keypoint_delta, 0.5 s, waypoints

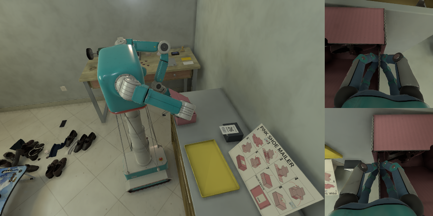R 88 902 919, 66 74 14, 38 -49 78, 3, tips 0 -8 123, 8 0 122, 0 8 122, -8 0 123. L 48 903 1120, 66 74 13, -65 48 58, 5, tips 0 11 121, 7 0 120, 0 -8 119, -10 0 120. Base. Camera 1842, -4 67 74, 100 6 0

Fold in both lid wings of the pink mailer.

R501500500500500504496504497t500509495i490498494m500488494r511498494 L500501500504497496497502502t500496498i496500498m500505498r506500497 B500500500
